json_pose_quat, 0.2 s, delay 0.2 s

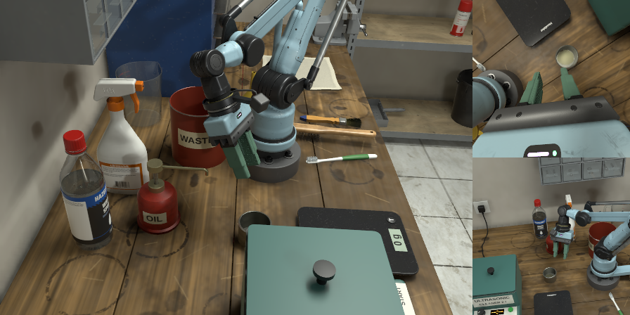R 55 195 137, -38 17 -91, 41 91 0, 38. Camera 74 904 679, 0 -80 -59, -100 -4 4
{"arm": {"position": [0.055, 0.195, 0.137], "rotation": [0.211, -0.204, -0.955, -0.046], "gripper": 0.038}}

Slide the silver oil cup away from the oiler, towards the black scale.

{"arm": {"position": [0.059, 0.188, 0.152], "gripper": 0.094}}
